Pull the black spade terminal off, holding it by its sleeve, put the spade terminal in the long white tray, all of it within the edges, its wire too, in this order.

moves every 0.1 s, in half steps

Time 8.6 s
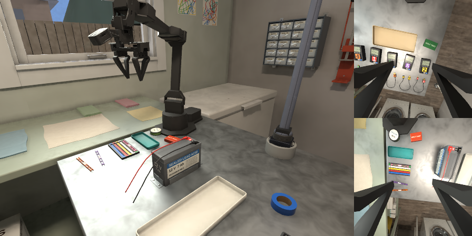C521 R465526403500600501577500436066 L622527253501600501577500436066

R500492502498500502497 L502488502498500502500
R508498497
R519506492498502502491
R541520483498504502500
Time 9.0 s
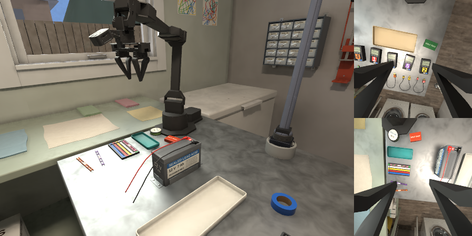C521 R466527403500600501576500435055 L622527253501600501577500436066

R560532474498506502491
R579544466496508501500
R594556462496508501491
R600564461496510501500
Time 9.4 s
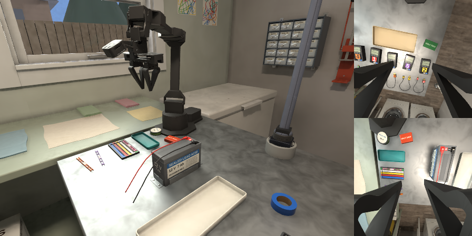C521 R477535397500600501573501431038 L622527253501600501577500436066

R602566459496510501491
R601568455498510500500
R599572451498508500492
R600574449500508500500
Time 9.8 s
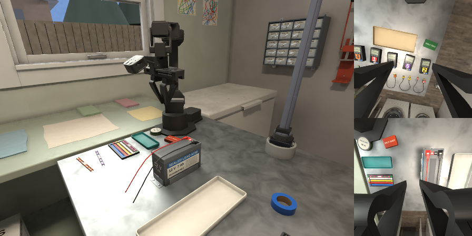C521 R492545390500600500568500427022 L622527253501600501577500436066

R601574451500508500500
R590574459500508500500
R573574469
R551568479
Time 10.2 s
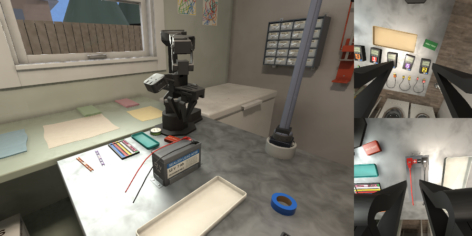C521 R505557384500600500565500424022 L622527253501600501577500436066

R534558486
R521542491
hold
hold
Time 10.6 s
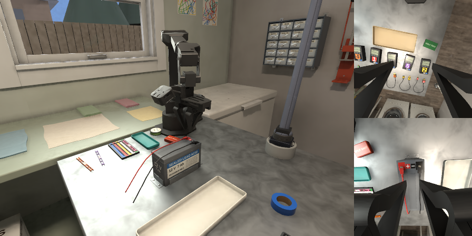C521 R509563382500600500565500424022 L622527253501600501577500436066

hold
R502502500
R504504499
R508510497498500500500
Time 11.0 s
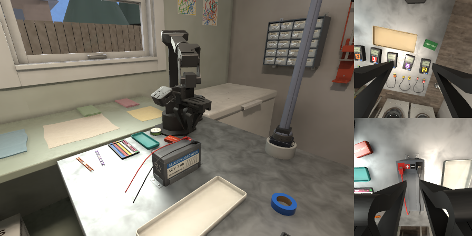C521 R509564382500600500565500424022 L622527253501600501577500436066

R512516498498500498500
R515522496496500497500
R519526496497500496500
R519528496497500496500
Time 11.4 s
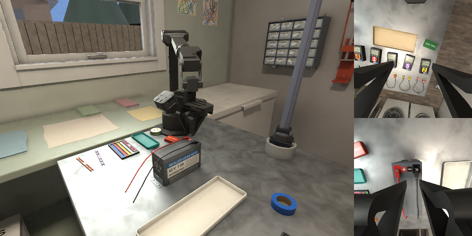C521 R510566382501600499565499424022 L622527253501600501577500436066

R518530498497500496500
R518530500
R514530502
R508528501498502498500
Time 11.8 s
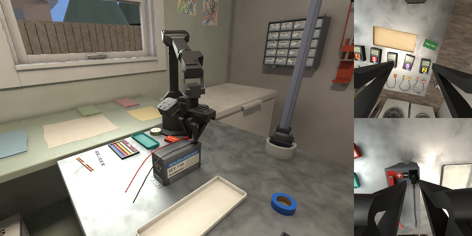C521 R513571382502600498565497424022 L622527253501600501577500436066

R504524499
R502518498
hold
R502506498
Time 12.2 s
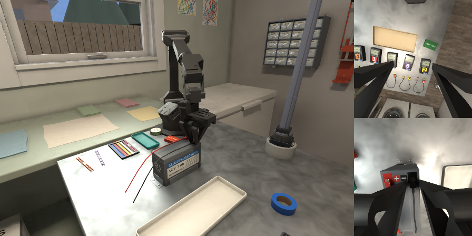C521 R513574381503600497564496424021 L622527253501600501577500436066

hold
hold
R500502498500500500479
hold
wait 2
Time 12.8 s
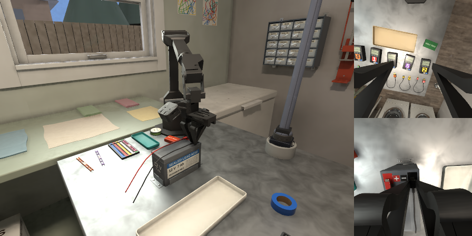C521 R513574381503600497565496424009 L622527253501600501577500436066

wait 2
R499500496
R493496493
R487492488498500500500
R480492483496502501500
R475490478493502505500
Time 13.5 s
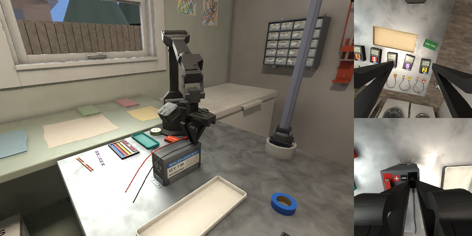C521 R513574382503600498565496424009 L622527253501600501577500436066

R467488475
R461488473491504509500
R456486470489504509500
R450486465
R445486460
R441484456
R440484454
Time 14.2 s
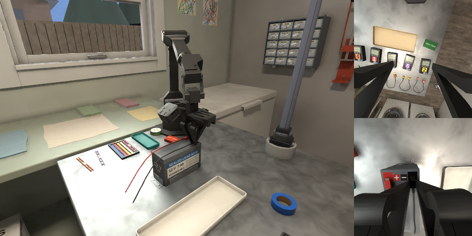C521 R512574381503600498566497425009 L622527253501600501577500436066

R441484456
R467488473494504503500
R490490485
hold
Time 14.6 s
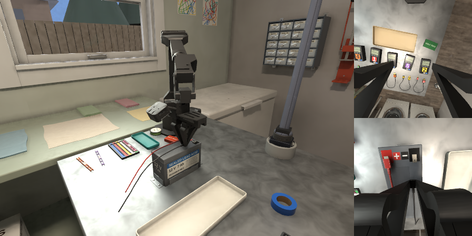C521 R505573377500600495564496423009 L622527253501600501577500436066

hold
R502478488496500503500
R502462482491500507500
R504436472486500512500
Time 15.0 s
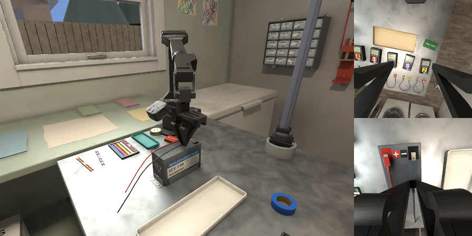C521 R505572376499600495564497423009 L622527253501600501577500436066

R507414463482498516500
R506392454475498519500
R505376450471498522500
R505368444469498522500
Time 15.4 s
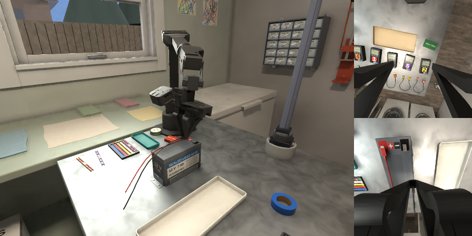C521 R506562370489599488564498424009 L622527253501600501577500436066

R506366440469498522500
R509380429471498518500
R511404417478500517500
R513440399484500514500
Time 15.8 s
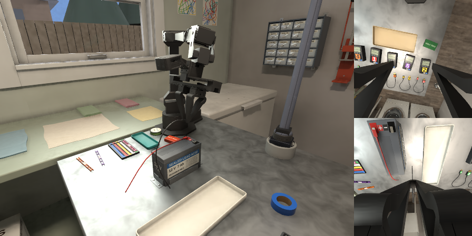C521 R506546360478594475566495425009 L622527253501600501577500436066

R513462387489500511500
R510476378491500509500
R510486378493500509500
R512504395
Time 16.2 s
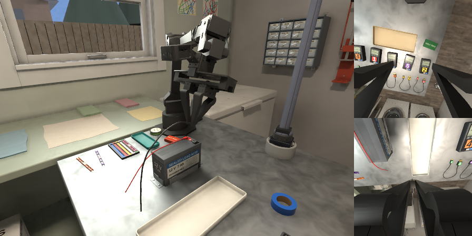C521 R508542343473592471566496425009 L622527253501600501577500436066

R515526417495502505500
R522550455498502502500
R532566486502502498500
R552564515505504491500
